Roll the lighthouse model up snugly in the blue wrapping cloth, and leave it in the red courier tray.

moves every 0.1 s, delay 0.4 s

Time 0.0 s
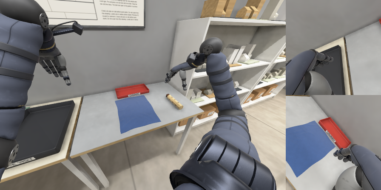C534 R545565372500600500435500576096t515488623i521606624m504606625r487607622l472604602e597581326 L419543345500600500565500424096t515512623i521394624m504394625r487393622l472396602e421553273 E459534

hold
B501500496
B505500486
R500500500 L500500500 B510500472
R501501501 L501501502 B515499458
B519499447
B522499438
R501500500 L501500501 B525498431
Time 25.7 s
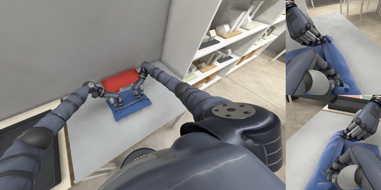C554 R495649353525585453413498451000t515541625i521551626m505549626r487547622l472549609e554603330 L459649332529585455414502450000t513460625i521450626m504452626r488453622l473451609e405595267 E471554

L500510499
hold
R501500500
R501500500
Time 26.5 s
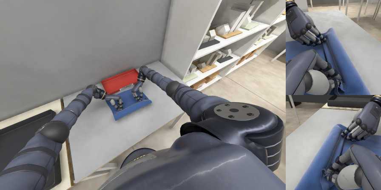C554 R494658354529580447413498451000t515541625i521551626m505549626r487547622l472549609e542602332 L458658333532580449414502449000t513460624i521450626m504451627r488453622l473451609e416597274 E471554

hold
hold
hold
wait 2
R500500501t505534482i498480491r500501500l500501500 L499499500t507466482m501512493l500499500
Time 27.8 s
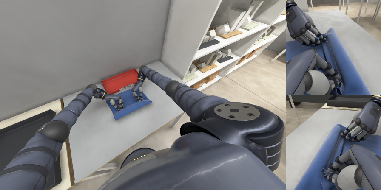C554 R494657354529580447413499451000t515542623i521554626m504552625r487554623l471555610e541601332 L458658334532580449414502449000t513459624i521448626m505447626r487446622l471445610e417596274 E471554

R500477493506514499500t500501500 L479472493506490507500
R499490486508519499500 L481484488509485509500
R498498481510522499500 L481492483511482511500
R498500476511524499500 L479493480512479512500
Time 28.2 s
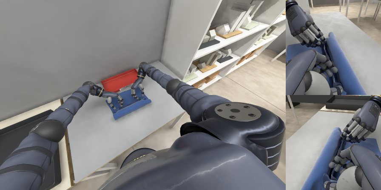C554 R494650357527580447412499453031t515523624i521570625m504570626r488568622l473570609e544599333 L454650335532580450414501448031t515476624i521430625m504431625r488431622l472430609e411593273 E471554

R497501472512526499500 L478493478513478513500
R497501471512527499500 L477493478514478513500
R496501470512527499500 L478494478514479513500
R496502470513527499500 L479495479513479513500
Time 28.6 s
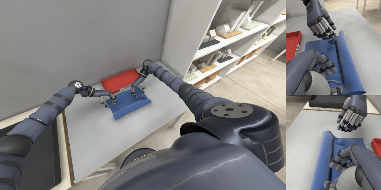C554 R493644352516586452403505477030t515524624i521569625m504569625r488570622l473572609e562605327 L445642331529590466427498432031t515476624i521430626m504431625r488430622l472428609e391591257 E471554

R495502470513527500500 L482496481512481511500
R495501470512527500500 L486496486509486508500
R495502470512527499500 L490497492506491506500
R495502471513527498500
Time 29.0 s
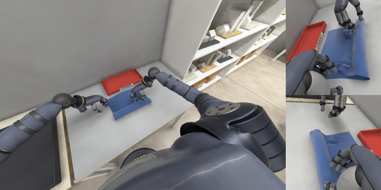C554 R491645341502594465402508517030t515524624i521569625m504569625r488570622l473572609e581609316 L435639323517598493452502412030t515476624i521430626m504431625r488430622l472428609e376586236 E471554

R494502472513527498500
R494503473512526499500
R495503476511523499500
R497502481509518498500
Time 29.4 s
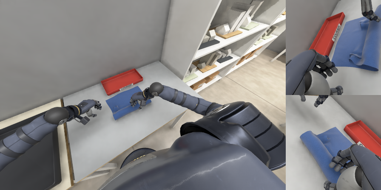C554 R489646329492599485416502555030t515524624i521569625m504569625r488570622l473572609e589614303 L428638318504599509472510405030t515476624i521430626m504431625r488430622l472428609e373586225 E471554

R498502488506512498500
R499502495
L500500500500499500500
L500500500
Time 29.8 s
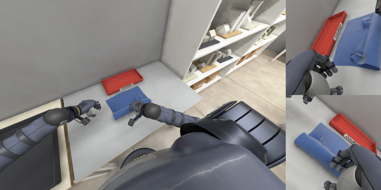C554 R486646319491599505442490581030t515524624i521569625m504569625r488570622l473572609e581626285 L428638318503599510472510404030t515476624i521430626m504431625r488430622l472428609e373586224 E471554

R500500500 L500500500500500500500
Rt503501500i500503501
Rt526513498i501519501m500511503r500504501
Rt546533487i503544493m500533504r498522502l497509500
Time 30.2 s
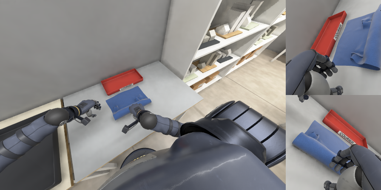C554 R486647316493599512451487586030t515524624i521569625m504569625r488570622l473572609e577629278 L428638317503599510473510404030t515476624i521430626m504431625r488430622l472428609e373586224 E471554

Rt547551470i504560479m500564491r497544497l492524496
Rt523559458i504548476m501562481r496563479l489541484
Rt494550462m501541480l491538479
Rt485530477i501509492l496522485
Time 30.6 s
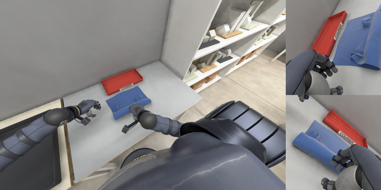C554 R486647316494599511451487586033t531531624i522582627m504576627r487573623l473572609e577629279 L428638318503599510473510404030t515476624i521430626m504431625r488430622l472428609e373586224 E471554

Rt492510492i501506493m500510491r499508492l499508493
Rt495503500m500508492r499506494l499504495
R500507500t497501500m500505494
R499520500
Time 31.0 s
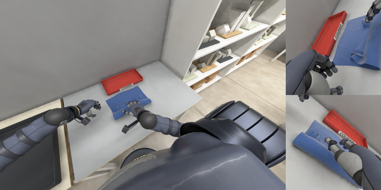C554 R486647316494599511451487586029t564597578i526638603m504645610r483638605l461616592e577629279 L428638318503599510473510404030t515476624i521430626m504431625r488430622l472428609e373586224 E471554

R498531501500501500500t500500499r500501498l500501499
R497536501t499501500
R495533504r500502498
R493524511r500501498
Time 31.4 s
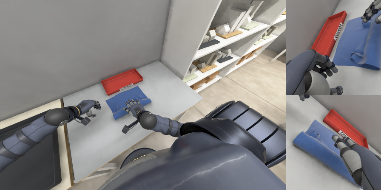C554 R486649316494599511451487586030t557603575i527643597m504653602r482645598l460622586e577629278 L428638318503599510473510404030t515476624i521430626m504431625r488430622l472428609e373586224 E471554

R489515520r500502497
R484511529r500501498
R481510534r500500499e479503524
R480509536r499502497
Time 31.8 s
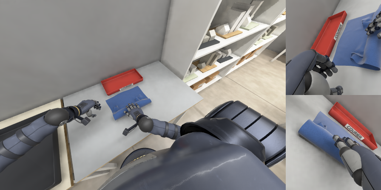C554 R484663317494599512451487586029t556604574i527643597m504653602r482645597l460623585e579629275 L428638318503599510473510404030t515476624i521430626m504431625r488430622l472428609e373586224 E471554

R481509537r499502497
R480510536r500502498
R481509536500500500500
R481511535502500501500t500498503r500502497
